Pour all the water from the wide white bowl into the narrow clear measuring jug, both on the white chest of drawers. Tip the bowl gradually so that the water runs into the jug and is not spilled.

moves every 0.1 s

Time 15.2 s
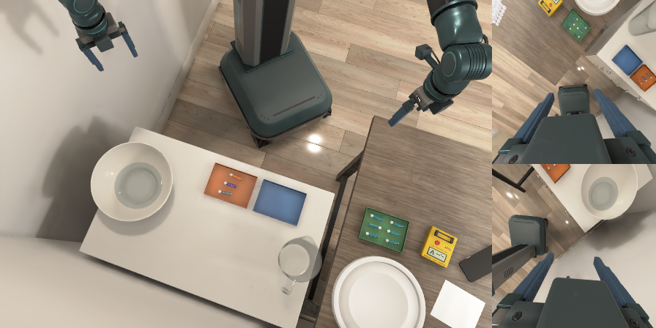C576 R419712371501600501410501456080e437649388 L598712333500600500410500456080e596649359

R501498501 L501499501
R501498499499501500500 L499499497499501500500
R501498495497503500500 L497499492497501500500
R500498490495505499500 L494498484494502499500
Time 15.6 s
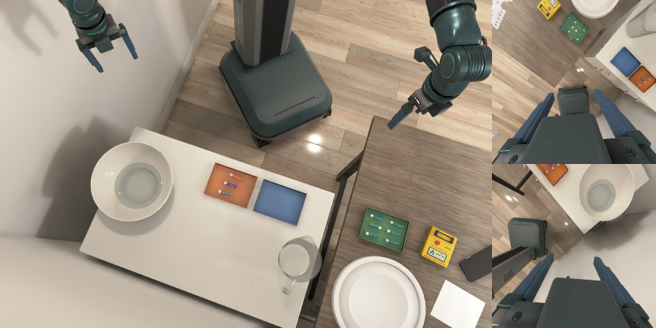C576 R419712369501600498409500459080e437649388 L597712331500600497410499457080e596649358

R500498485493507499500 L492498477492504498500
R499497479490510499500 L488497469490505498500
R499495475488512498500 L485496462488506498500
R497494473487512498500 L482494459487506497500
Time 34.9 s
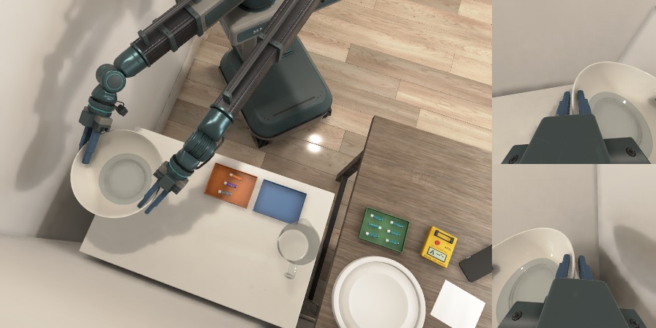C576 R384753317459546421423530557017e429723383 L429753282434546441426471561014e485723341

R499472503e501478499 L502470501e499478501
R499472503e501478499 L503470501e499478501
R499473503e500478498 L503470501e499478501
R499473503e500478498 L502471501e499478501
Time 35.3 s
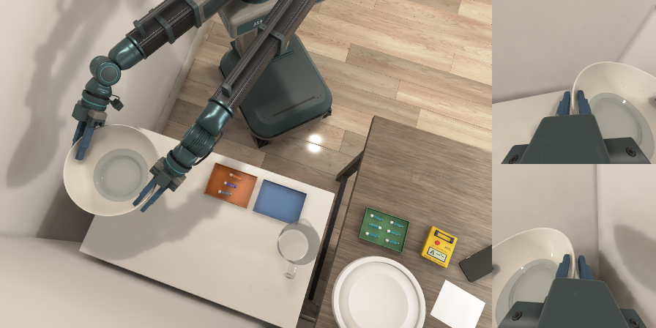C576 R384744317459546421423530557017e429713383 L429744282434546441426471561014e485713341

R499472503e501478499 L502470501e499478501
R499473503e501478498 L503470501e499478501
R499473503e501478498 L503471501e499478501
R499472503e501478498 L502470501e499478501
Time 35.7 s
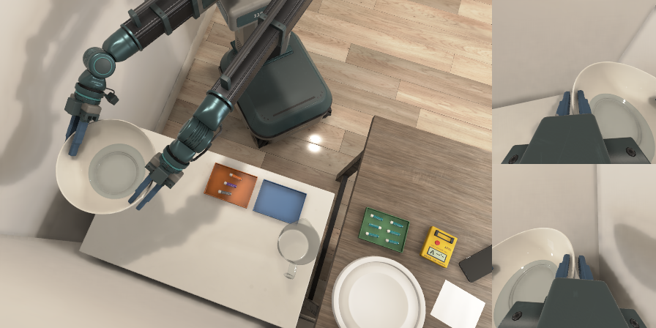C576 R384733317459546421423530557017e429703383 L429733282434547441426471561014e485703341

R499472503e501478499 L502469501e499478501
R499473503e501478498 L503470501e499478501
R499473503e500478498 L503470501e499478501
R499474503e500478498 L503472501e499478500
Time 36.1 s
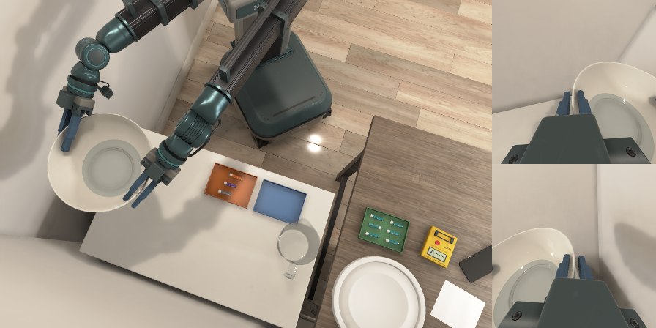C576 R384723317459546421423530557017e429693383 L429723282434546441426471561014e485693341

R499477503e500478497 L502475501e498478500
R499482503e500481497 L502480501e498481499
R499488503e500488497 L503485501e498488500
R499493503 L503491501
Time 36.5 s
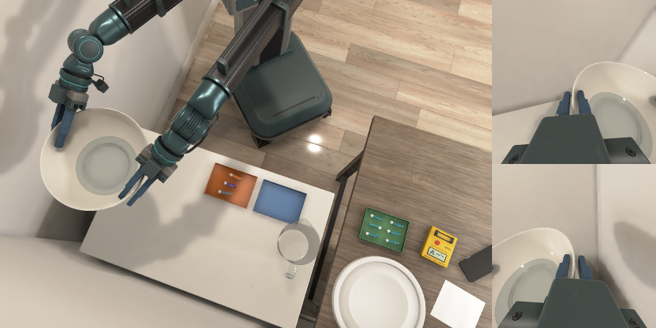C576 R384716317460548422423529557017e429685383 L429716282434548442426471560014e485685340

hold
hold
R500498502 L504495500
R502498501501502500500 L506496500
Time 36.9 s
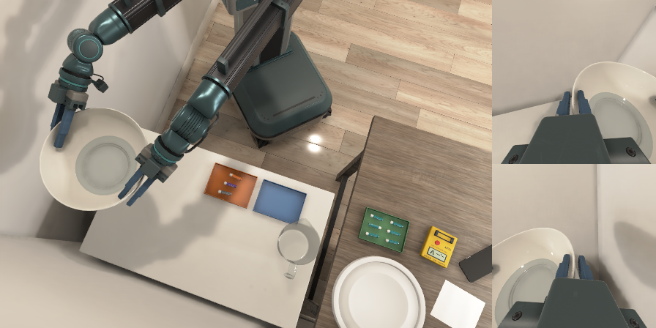C576 R384715317460547422423529557017e429685383 L429716282434548442426471560014e485685340

R505499499501501499500 L511497500501496500500
R508501496501499499500 L515498499501495500500
R512501493502498499500 L520499497501494500500
R516503490502498499500 L525500496502493499500
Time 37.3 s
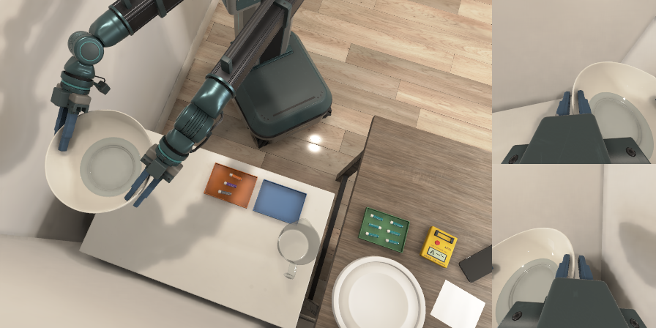C576 R387716315463549421422529555017e429685381 L432717282437549440423471557014e488685341

R521504487503496498500 L532502496502492499500
R525505485504495498500 L536503496503490499500
R528505484504494498500 L541503497504489499500
R532506482504493498500 L544504497504488499500
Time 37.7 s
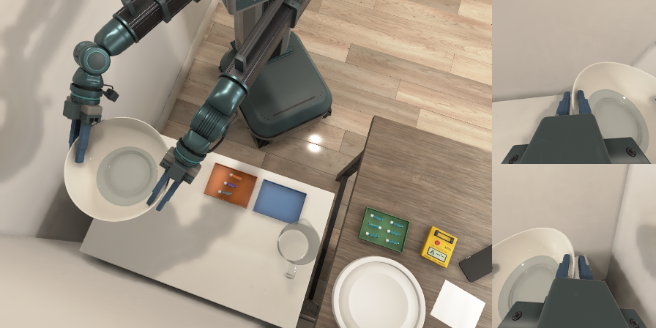C576 R396719308472553420418529548017e433685376 L445719279444553436417471549014e496685342

R535507480505492498500 L548505498504487498500
R537507480505491498500 L549506499505487498500
R538507480505491498500 L550507500505487498500
R540507481505491498500 L551507501505486498500
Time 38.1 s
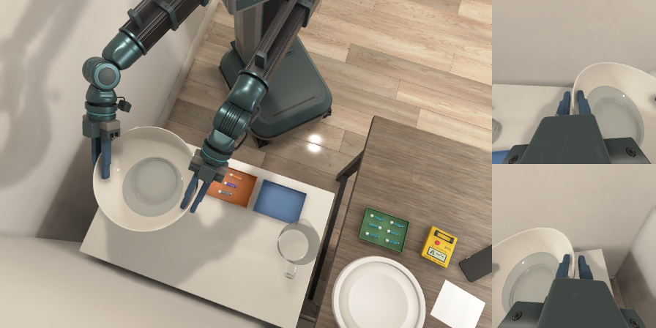C576 R414723298488560421411529535017e438685367 L467723278457560432410471532013e506685343

R541507482506490498500 L550507503506485499500
R541507483506490499500 L549506505506486499500
R541506484506490499500 L548506507506486499500
R541506484506489499500 L546506508506486500500
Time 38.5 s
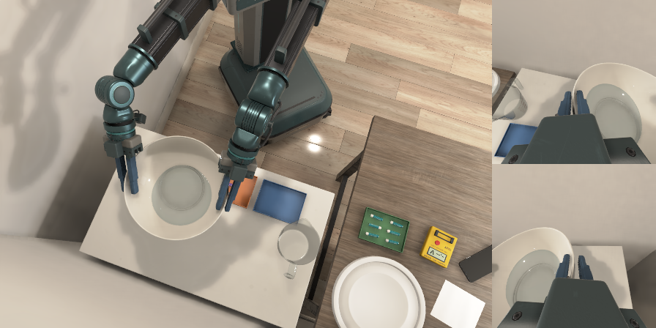C576 R431727289502566425407528522017e444685357 L488727279472566430405472511010e517685346

R541506485506489499500 L544506509506486501500
R541506486506490500500 L544506510506487500500
R542506487506490500500 L543505511506487500500
R541505488506490500500 L541505512506487501500
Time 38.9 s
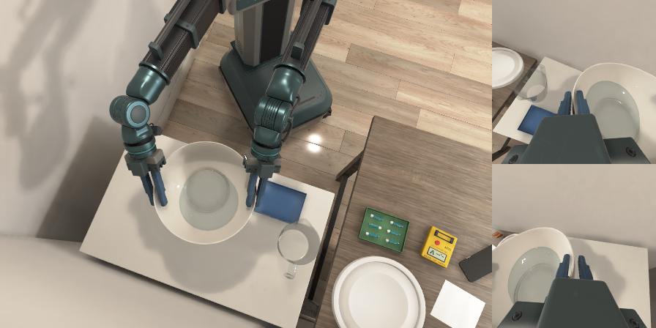C576 R446730283514571431405528510016e451685347 L504730282483572432404473494010e526685348

R540505489505489501500 L539505513506487502500
R540506490505489501500 L538505514505486502500
R540506491506490501500 L537504515505486501500
R539505492506490501500 L535504515505487501500
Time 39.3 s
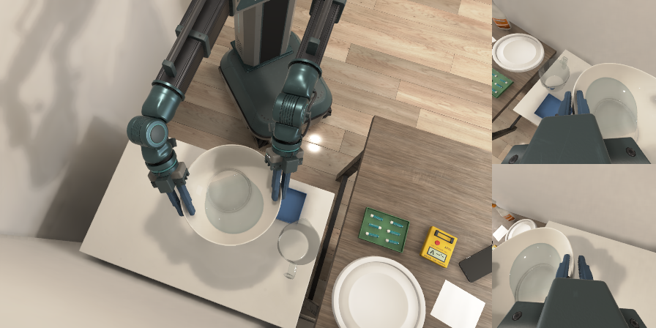C576 R464734278525577441404527495016e460685336 L520734286495577436407473475010e534685351

R538504492505490502500 L533504515505487502500
R537505493505490502500 L531504515505487502500
R534504494505491502500 L528504515505488502500
R531504495504491502500 L525503514505489503500
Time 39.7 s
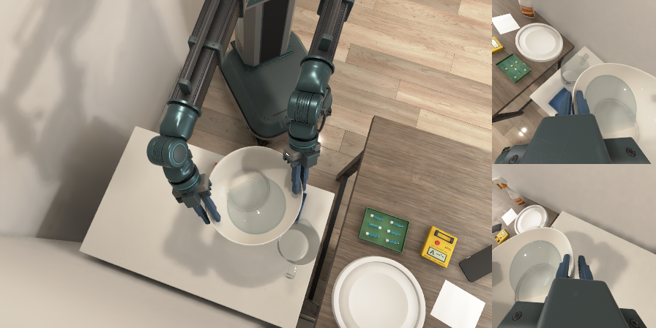C576 R481737273533582453406526480016e469685326 L535737292505582443414474456010e540685353

R528503496504492502500 L522502514504490503500
R525502497504493502500 L520501513503490502500
R521501498503494502500 L516501511503491502500
R517501499502496502500 L513500509503493502500
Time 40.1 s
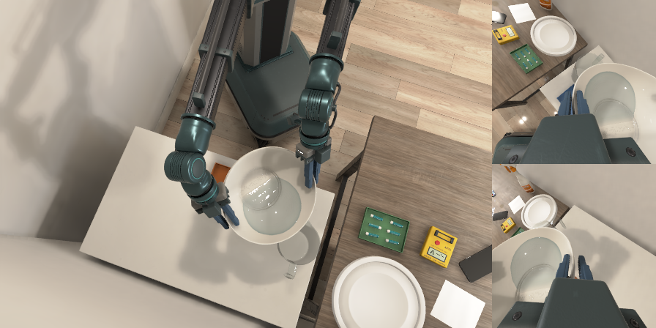C576 R492739271536585462408525469016e476685319 L543739297509585449421475444010e545685354

R513500500502497501500 L510499508502494501500
R510499500501498501500 L508499507501495501500
R506499500501499501500 L505498505
R503499501 L503498504500498501500
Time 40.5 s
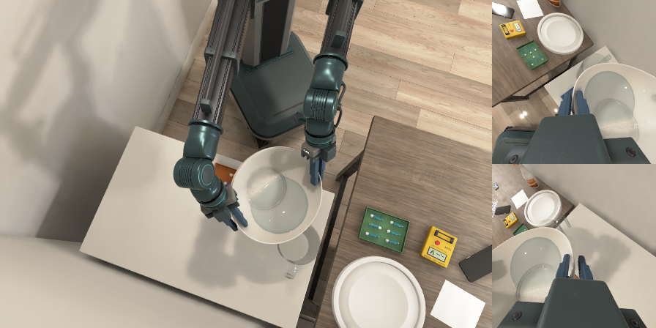C576 R497740270537586466410525465016e479685316 L546739299510587451424475440010e547685355

hold
L500498502500498500500
L500497502
hold
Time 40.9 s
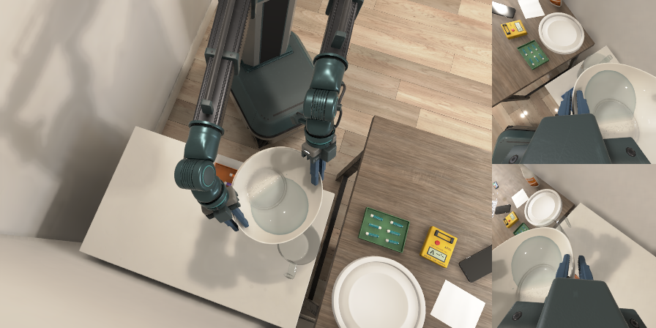C576 R497740270537587466410525465016e480685316 L547740299511587451425476439010e547685354

hold
hold
hold
hold
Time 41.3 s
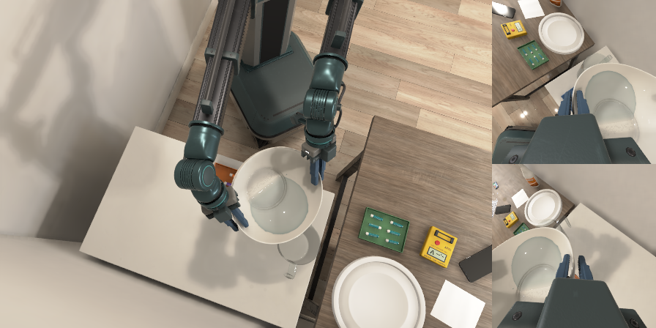C576 R497740270537587466410525465016e480685316 L547740299511587451424475439010e547685354

hold
hold
hold
R500499501 L502498502501498501500
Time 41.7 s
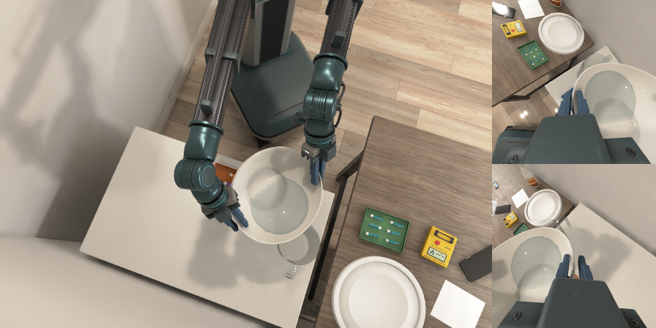C576 R497740270537587466410525465016e480685316 L547740299511587451424475439010e547685354

R501500500501501501500 L502499500501498502500
R503501497502501502500 L504500498502499502500
R504501495503501502500 L506500496503499502500
R505501493503501502500 L507500494503498502500
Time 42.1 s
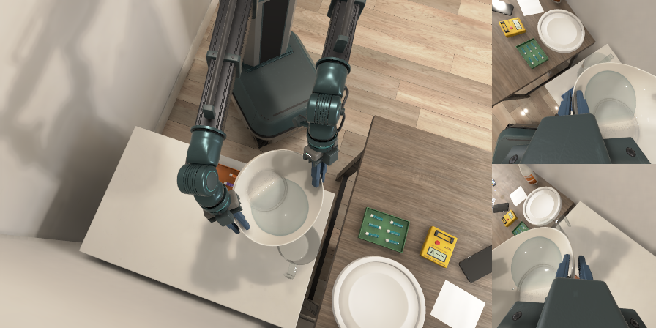C576 R498741268535588469409524466016e481685313 L548741297509588454425476439010e549685351

R506501493503501502500 L507500493503498503500
R506501492503501502500 L507501492503498503500
R506501492503501502500 L507500492503498502500
R506501492503501502500 L507500492503498502500
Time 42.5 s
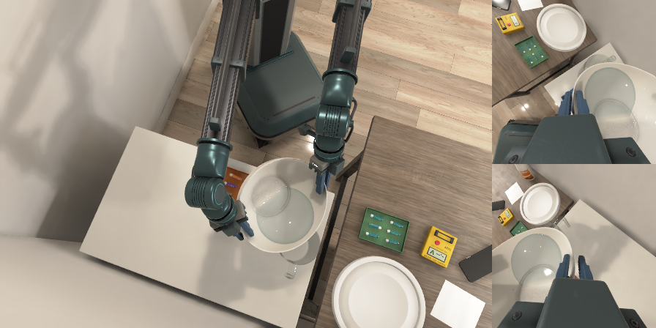C576 R500742265533590472409523466016e485685306 L550742293507590458425477438010e552685345

R506501493503501502500 L507500493503498502500
R506500493503501502500 L507500494503498503500
R505500494503501502500 L506499495503498503500
R503499497503501502500 L504499496502499502500
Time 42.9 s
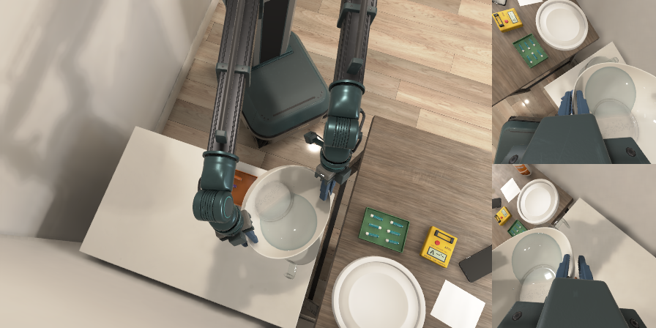C576 R503743261531592477408523467016e488685300 L552743290504592462426477436010e555685338

R501499499 L503498498502499501500
R501499501502501501500 L502498501502498501500
R501499502502501502500 L501498502
R500499502502501502500 L501498502502498502500
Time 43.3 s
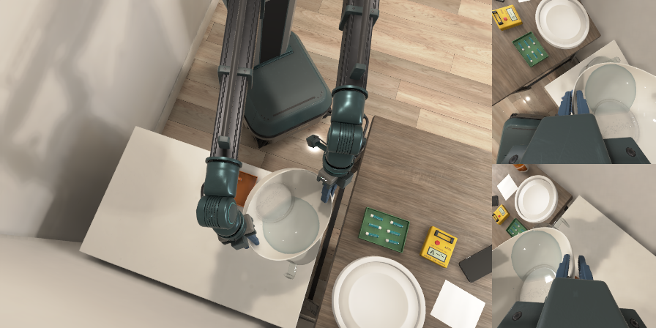C576 R504744260529594480408522469016e489685297 L553744288503594465427479436010e556685336

R500499502502501502500
R500499502 L501498502502498502500
R500499502502501501500 L501499502
R500499502502501502500 L501499502502499502500
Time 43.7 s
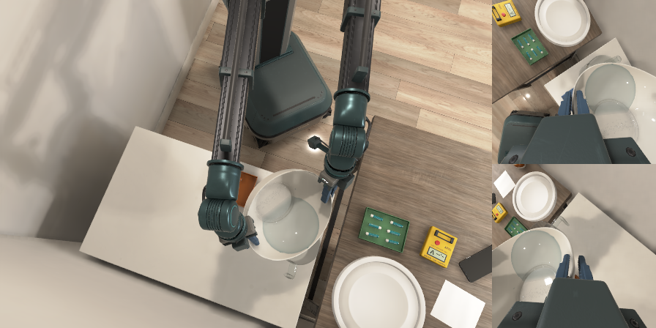C576 R504745260527595482407521469016e490685296 L553745288501595468427479435010e557685334

R500499502502501502500 L501498502502499502500
R500498502502501502500 L501498502502498501500
R500498502502501502500 L501498502502498501500
R500498502502501502500
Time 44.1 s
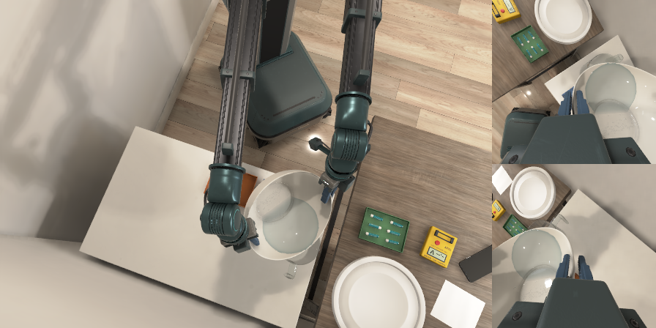C576 R504745260526596485407520470016e491685294 L553745288500596471427480434010e558685332

R500498502502502502500 L501498502502499502500
R500498502502502502500 L501498502502498502500
R500498502502502502500 L501498502502498502500
R500498502502501502500 L500498502502498502500
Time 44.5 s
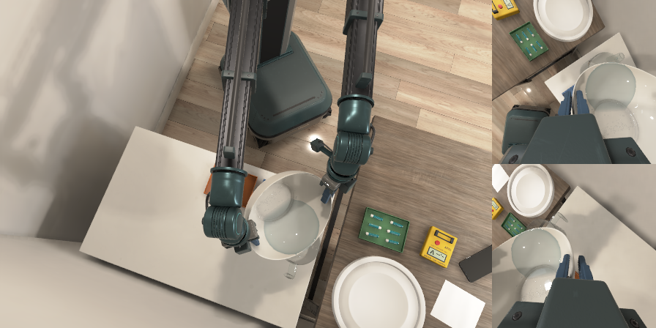C576 R504746260524596488406520471016e492685292 L553746288498596474428480434010e559685331

R500498502502501502500 L501498502502498501500
R501498501502501502500 L501498502502498501500
R500498502502501502500 L501498502502498502500
R500498502502502503500 L500498502502498502500
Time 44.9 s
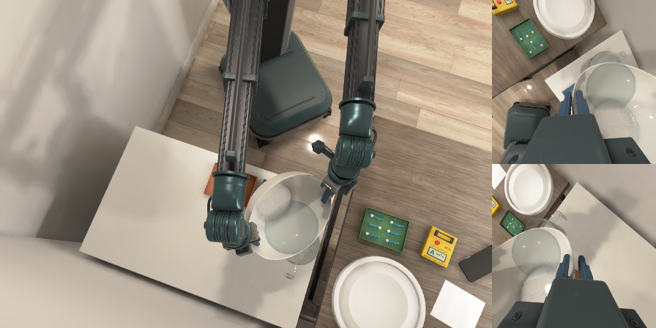C576 R504746259523597491406519471016e493685290 L554746288497597476428481433010e560685329

R500498502502502503500 L500498502502498502500
R500498502502501502500 L500498502502498502500
R500498502502501502500 L501498502502499501500
R500498502502501503500 L501498502502499501500
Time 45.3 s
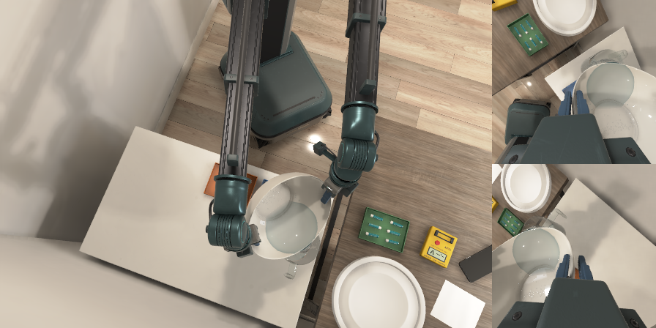C576 R504747260521598494406518472016e494685288 L553747288495598480429482432010e561685327

R500498502502501503500 L500498502502498502500
R500498502502501503500 L500498502502498502500
R500498502502502503500 L501498502502498502500
R500498502502502503500 L501497502502498502500
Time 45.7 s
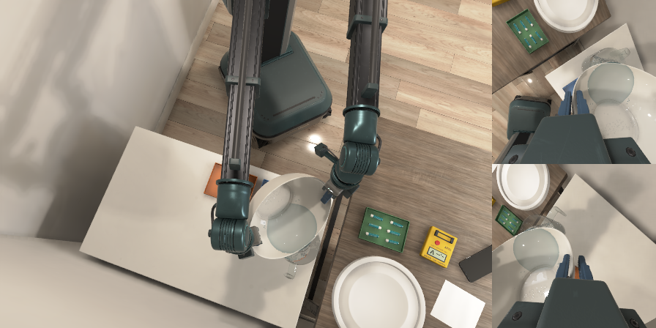C576 R504747260519598498405517473016e495685286 L553747288493598483429483432010e562685325

R500498502502501503500 L501497502503499502500
R500497502502501503500 L501498502503499501500
R501498502502501503500 L501498503503499500500
R500498502502501503500 L501498503504498500500
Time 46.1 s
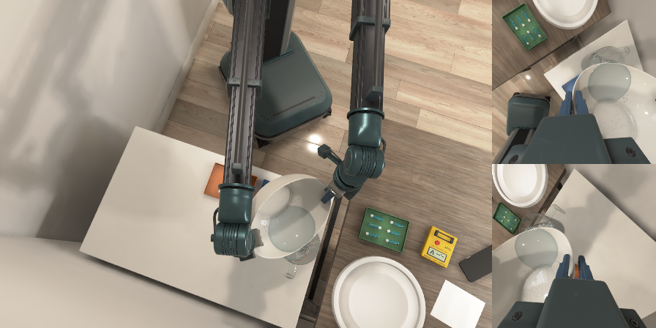C576 R504747260516599502405516473016e496685284 L553747288489598485429481432007e564685324

R500497502502502503500 L501498502505498500500
R500497501502502503500
R501498501502501503500 L501499502505499499500
R500497502502501503500 L501499503505499499500
